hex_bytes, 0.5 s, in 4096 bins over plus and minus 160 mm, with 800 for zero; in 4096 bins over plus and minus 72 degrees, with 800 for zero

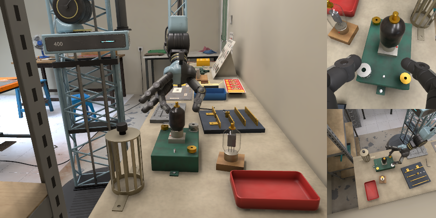R 48 247 769, -1 67 -74, -100 -1 1, 67, tips 0 -46 176, 30 124 157, 0 44 178, -30 123 159. Base. Camera 380, -1 31 95, 100 5 0

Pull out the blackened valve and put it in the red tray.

9209CF77B96D8D86DC8E3800800800800800800800800800800800800800800800
